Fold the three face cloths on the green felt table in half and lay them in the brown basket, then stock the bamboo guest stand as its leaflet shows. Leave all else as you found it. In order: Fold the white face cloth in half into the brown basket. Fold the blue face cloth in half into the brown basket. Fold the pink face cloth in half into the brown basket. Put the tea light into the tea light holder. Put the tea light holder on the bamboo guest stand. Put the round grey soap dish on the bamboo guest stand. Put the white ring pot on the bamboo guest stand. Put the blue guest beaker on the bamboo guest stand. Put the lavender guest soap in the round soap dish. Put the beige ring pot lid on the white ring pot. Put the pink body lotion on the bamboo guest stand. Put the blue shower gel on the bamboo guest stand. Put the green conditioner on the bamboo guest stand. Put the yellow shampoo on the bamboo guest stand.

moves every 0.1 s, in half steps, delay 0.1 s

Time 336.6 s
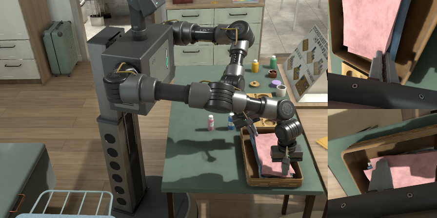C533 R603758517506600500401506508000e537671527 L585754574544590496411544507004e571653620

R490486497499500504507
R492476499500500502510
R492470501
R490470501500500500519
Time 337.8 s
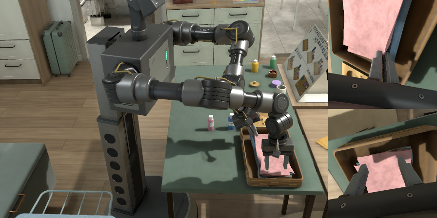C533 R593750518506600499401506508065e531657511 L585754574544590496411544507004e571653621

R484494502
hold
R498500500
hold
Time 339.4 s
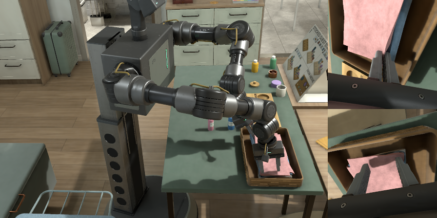C533 R589755519518598499402518508050e525659500 L585754574544590496411544507004e571653621

R512500500
R512500500
R512502500
R512502498
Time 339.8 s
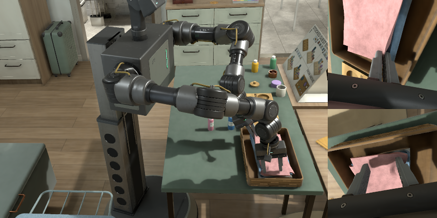C533 R592755519518598499402518508050e527659502 L585754574544590496411544507004e571653620

R512502498
R512500500
R510500501
R506504499499500504500
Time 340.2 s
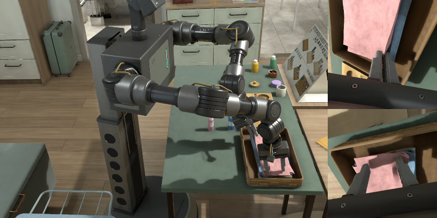C533 R594755519517598499402518508050e528660504 L585754574544590496411544507004e571653620

R502506500499500510500
R502508502502500512500
R502506500502500512500
R500508500500500512500
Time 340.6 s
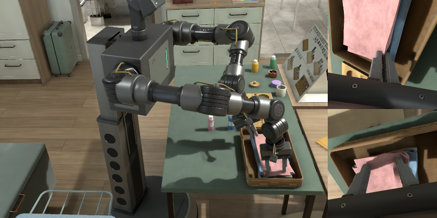C533 R595756519512599499401512508050e530662509 L585754574544590496411544507004e571653620

R500508500500500512500
R500508500500500512500
R500506500501500510500
R500504502
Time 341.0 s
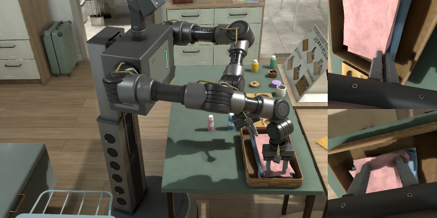C533 R595758519503600500400503508050e534665517 L585754574544590496411544507004e571653620

R500504500500500502500
R500502500
hold
hold
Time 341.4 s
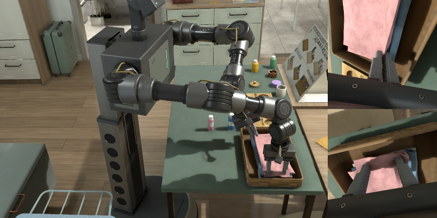C533 R595758519501600500400501508050e535666520 L585754574544590496411544507004e571653620

R502502502500496500504
R504502501500494500508
R506502501500492500500
R506502503500492500505
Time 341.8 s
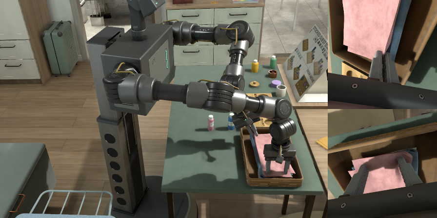C533 R595758519501600500400501505058e535666520 L585754574544590496411544507004e571653620

R506500503500492500500
R505502503500492500505
R506502503500492500500
R506502503500492500504
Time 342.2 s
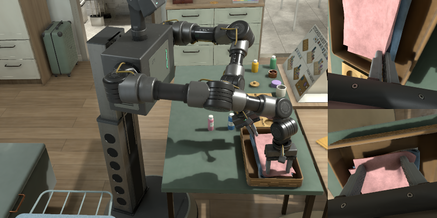C533 R597758519501600500400501500068e536667522 L585754574544590496411544507004e571653620

R506500503500492500500
R505502503500492500500
hold
R502502500500498498500
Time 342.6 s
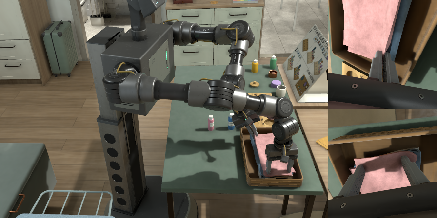C533 R598758520500600500400500494071e537667525 L585754574544590496411544507004e571653620

hold
hold
hold
R500494500 L500498500500500500510
R500486500 L500496500500500500513
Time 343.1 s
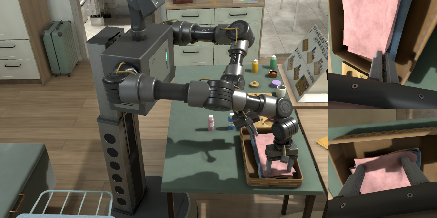C533 R598758520501600500400501494072e536667524 L585754574544590496411544507004e571653620

R498480500 L498494500
R496478501500500498500 L498494500500500500517
R490470501499502496500 L498494500
R482464502499506494500 L498494500500500500505
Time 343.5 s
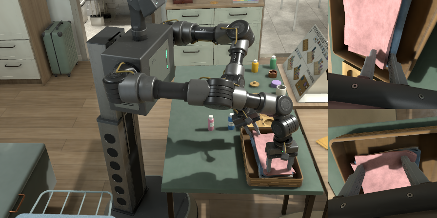C533 R597755520502600500400502494072e536664522 L585753574544590496410544507026e571652621

R478456501499508492500e476460445 L494486501500500502500
R476456501501508492500 L490478499501500504505
R470460502501508494500 L488472502501500504500
R462468503501508494500 L488472502501500506507
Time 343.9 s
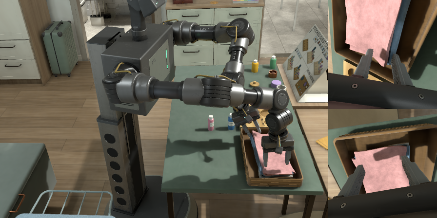C533 R594747520507600499400507499072e531656512 L584750574543590496410543507036e571650621

R460470504501508494500 L486464502501500508500
R460470504501508494500 L482456502502500512507
R460472504501508494500 L478452501502500514500e498460516
R460474504499508494500 L480452501502500514500e496460515
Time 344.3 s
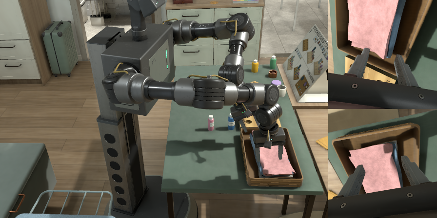C533 R586740521511599499401511504072e524649501 L581743574538593497408538508050e571645624

R474482502 L486470500501500510500
L494488501
R500500500
hold
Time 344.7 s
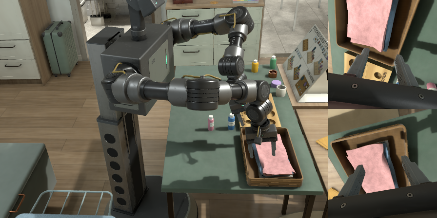C533 R580737521514599499401514508072e520646496 L578737574531595498405531508050e571640626

hold
B500500502
B499500508
B497500516
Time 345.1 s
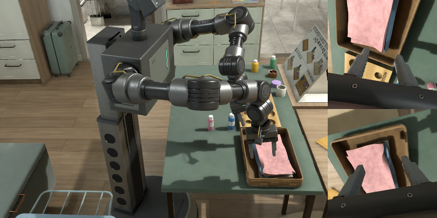C533 R581737522514599499401514508072e520646496 L578737575531595498405531508050e571640626

B495500526
R501498504 L501500504 B494500534
R501498504 B493500543
R501498504 L501500504498498500500 B492500550
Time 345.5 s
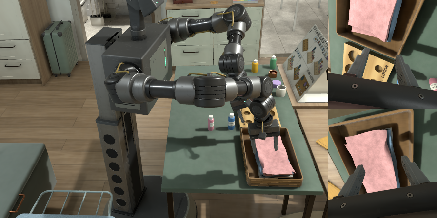C533 R585737531514599500401514501072e527646501 L579737584531595500405531501050e568640635

B491499556
B490499562
L498498502 B489499569
R499498504 B488499572
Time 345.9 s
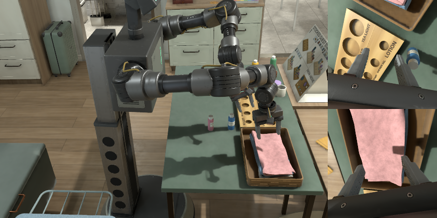C533 R594737556514599502402514484072e541646517 L580737607531595505406531484050e560640656

B487499577
B487499579
B486499582
R500500500 B486499583
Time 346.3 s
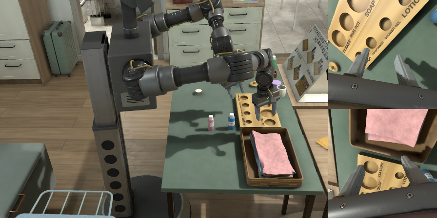C533 R599737591513599505408514463072e556646541 L573737637529595511412531464050e544640680

L498500500 B486499583
B487499582
B487499580
B487499578
